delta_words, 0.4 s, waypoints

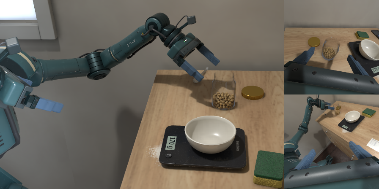R -254 430 761, 49 64 59, 69 12 -71, 110. L 156 575 1113, 68 58 -44, -54 0 -84, 107. Camera 1572, -4 50 86, 100 8 0

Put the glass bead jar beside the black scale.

R right 0 L right 9 down 9 near 4 tipaway 0
